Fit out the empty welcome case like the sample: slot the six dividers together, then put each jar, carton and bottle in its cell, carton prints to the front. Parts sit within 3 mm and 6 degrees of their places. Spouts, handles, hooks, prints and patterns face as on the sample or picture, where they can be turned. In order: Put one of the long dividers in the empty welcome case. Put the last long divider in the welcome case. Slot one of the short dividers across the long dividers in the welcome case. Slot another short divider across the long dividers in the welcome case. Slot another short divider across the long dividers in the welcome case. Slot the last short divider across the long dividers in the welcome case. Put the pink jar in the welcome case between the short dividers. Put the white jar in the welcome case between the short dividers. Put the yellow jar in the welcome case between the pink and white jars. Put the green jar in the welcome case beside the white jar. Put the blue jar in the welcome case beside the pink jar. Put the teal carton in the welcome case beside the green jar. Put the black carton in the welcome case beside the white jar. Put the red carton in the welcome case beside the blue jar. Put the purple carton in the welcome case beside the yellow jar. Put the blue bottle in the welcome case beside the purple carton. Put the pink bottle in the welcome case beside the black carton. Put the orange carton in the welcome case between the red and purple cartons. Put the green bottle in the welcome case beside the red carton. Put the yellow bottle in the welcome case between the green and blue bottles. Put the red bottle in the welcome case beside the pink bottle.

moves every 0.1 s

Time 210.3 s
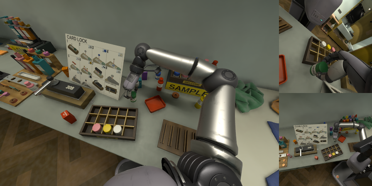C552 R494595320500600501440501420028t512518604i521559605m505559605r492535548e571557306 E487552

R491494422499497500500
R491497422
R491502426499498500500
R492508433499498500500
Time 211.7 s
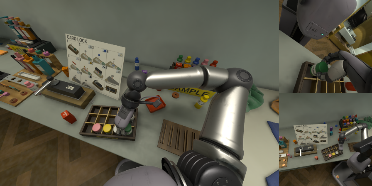C552 R490599283500600500443500418028t512518604i521559605m505559605r492536548e575553303 E487552

hold
R499500500
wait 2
R499508500501501501500
R500516500501502502500e505510500
R500523500501502502500e505513501
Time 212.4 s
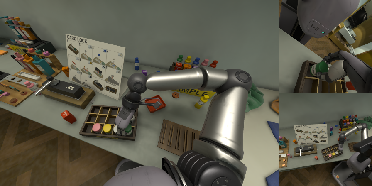C552 R490601284499600500442499418028t512518604i521559605m505559605r492536548e575554303 E487552

R500524500
R500521500
R499515499
R499509499
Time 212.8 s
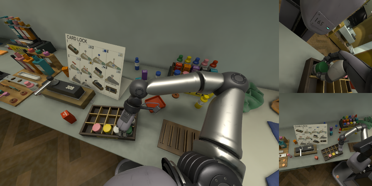C552 R491608284498600501441499419028t512518604i521559605m505559605r492536548e576558303 E487552

R499505499
hold
R499502499
hold
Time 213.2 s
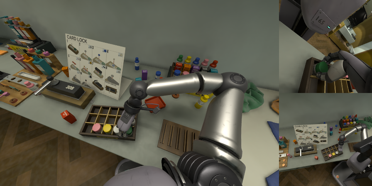C552 R491609284498600501442499419028t512518604i521559605m505559605r492536548e576558304 E487552

Rt503520494r500501499
hold
hold
Rt501510498i499495499m500495498
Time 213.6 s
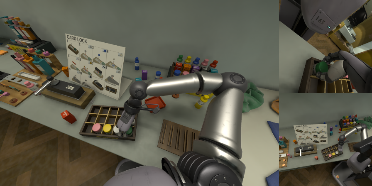C552 R490609284498600501442499419028t513518604i521559605m505559605r492537547e576558304 E487552

Rt499500500i500499500m500500501r500499501
Rt499499500i500502500m500502500
Rt500498500i500503500m500503500
Rt500497500i500504500m500504500
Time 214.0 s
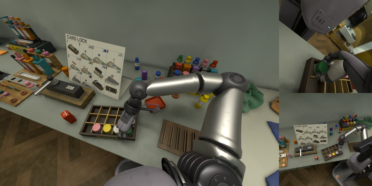C552 R490609284498600501442499419033t512515604i521561605m505562606r492536548e576558304 E487552

Rt500493500i500508500m500508500r500500502
Rr500499504
Rt500496500i499505500r500499505
Rr500499504
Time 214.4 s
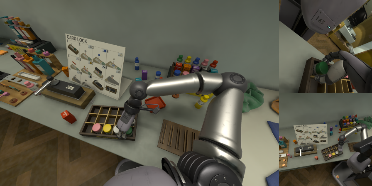C552 R490609284498600501442499419047t512509604i520569605m505569606r492534552e576558304 E487552

Rr500499504
R499495500
R499486500
R502474506501503500500
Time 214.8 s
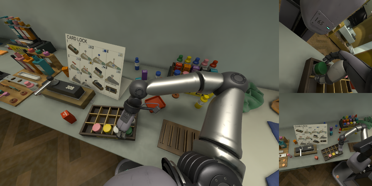C552 R490607284498600501441499419047t512509604i520569605m505569606r492534555e576558304 E487552

R507462516501507501500
R513459528502513502500
R519464541502518503500
R523474549503522503500
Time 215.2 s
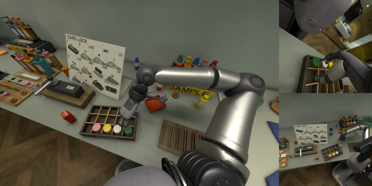C552 R495595293496600503431499428047t512509604i520569605m505569606r492534555e582555299 E487552

R526483554503524503500e527509479
R526489556504525502500
R527493557504526502500
R526495557504526502500
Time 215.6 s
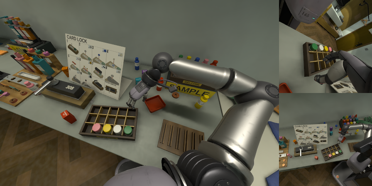C552 R503592311495600508414499449047t512509604i520569605m505569606r492534555e590557292 E487552

R526495557505526502500
R526495556505525501500
R526495556505525501500
R526495556505526501500
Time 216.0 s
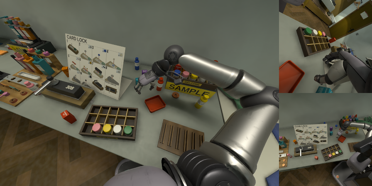C552 R511590329496599514403499474047t512509604i520569605m505569606r492534555e593559289 E487552

R526495557505526501500
R526495557505526500500
R526495557505525500500e498501503
R526495557505525499500
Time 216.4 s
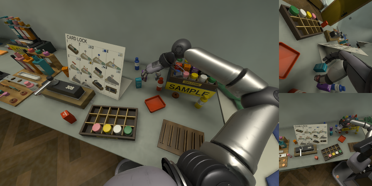C552 R520589347500598519400499502047t512509604i520569605m505569606r492534555e594558288 E487552

R525495557505526499500
R525495557505526499500
R525497556506526499500
R525501557506526498500
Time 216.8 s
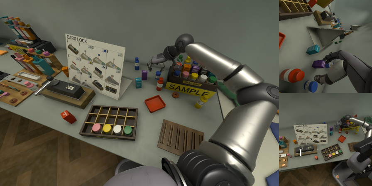C552 R528588365507597523404500530047t512509604i520569605m505569606r492534555e591557291 E487552

R525508557505525498500
R523519551504523498500
R518532541504518498500e489508513
R512536527503513498500e494512509
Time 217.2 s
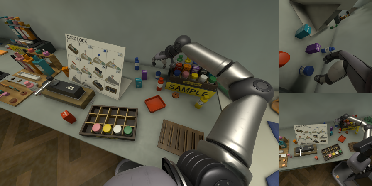C552 R536595381514596524414500551047t512509604i520569605m505569606r492534555e587557295 E487552

R507531515
R502521506
hold
hold
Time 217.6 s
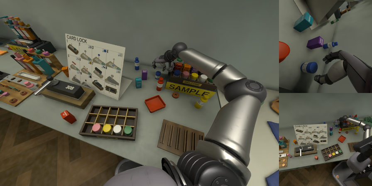C552 R537601384516595525416500555047t512509604i520569605m505569606r492534555e586560297 E487552

hold
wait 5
R500498498
hold
hold
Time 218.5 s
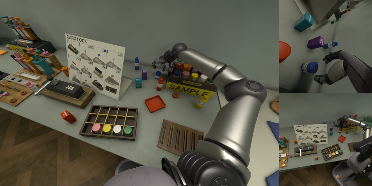C552 R537601383516595525416500555047t512509604i520569605m505569606r492534555e586560297 E487552

R499499499
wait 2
R499507499
R499515498
R500521498
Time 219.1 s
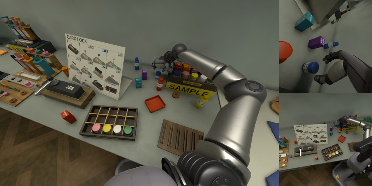C552 R537603383516595525416500555047t512509604i520569605m505569606r492534555e586560297 E487552

R500521499
R500518499
R499515499
hold
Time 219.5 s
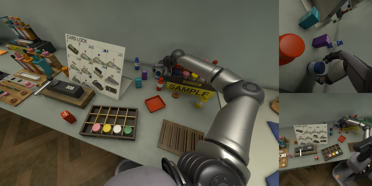C552 R537610383516595525416500555047t512509604i520569605m505569606r492534555e586562297 E487552

hold
hold
hold
Rt500505500i500496500m500495500
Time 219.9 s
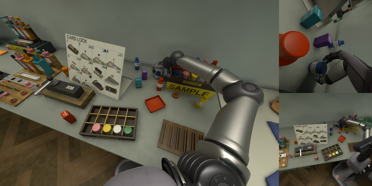C552 R537611383516595525416500555047t512509604i520569605m505569606r492534555e586562297 E487552

R500499500i500495500
Rt500505500i500495500m500495500
Rt500504500i500495500m500494500
R499499499t500504500i500495500m500494500
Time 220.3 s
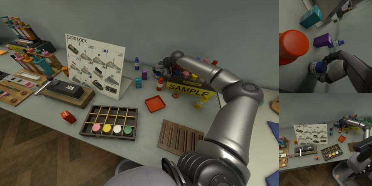C552 R537611383516595525416500555034t512515604i520562605m505562606r492534555e586562297 E487552

Rt500504500i500495500m500494500
Rt500504500i500495500m500494500
Rt500503500i500498500m500498499
Rt501511498i499496499m500495498r500500499
Rt502519496i499493498m500493497r500500497
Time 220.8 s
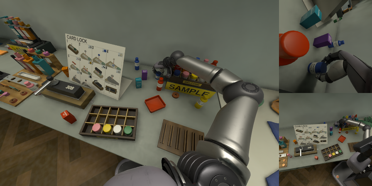C552 R537611383516595525416500555030t512516605i520559606m505558606r492534555e586562297 E487552

R499498499t502521494i499491497m500491496
R499490499t502521494i499489497m500489496
R498479498500499500500r500500498
R492464492500496500500r500500498
